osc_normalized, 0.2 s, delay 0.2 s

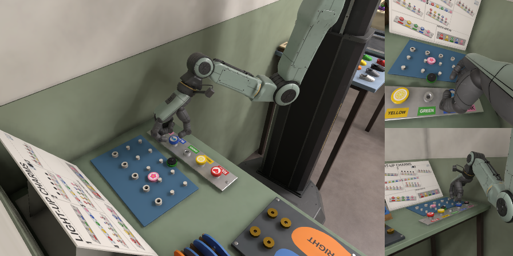R 533 -220 874, 10 21 -97, 87 -49 -2, 21, tips 22 29 129, 23 84 130, 8 52 89, -13 48 79. Camera 1038 282 1535, -58 -48 -65, -65 76 1

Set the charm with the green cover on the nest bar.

[0.093, 0.077, -0.026, 0.145, -0.031, 0.294, 0.64, 0.000, 0.000, 0.000, 0.000, 0.000, 0.000, 0.000, 0.000, 0.000, 0.000, 0.000, 0.000]
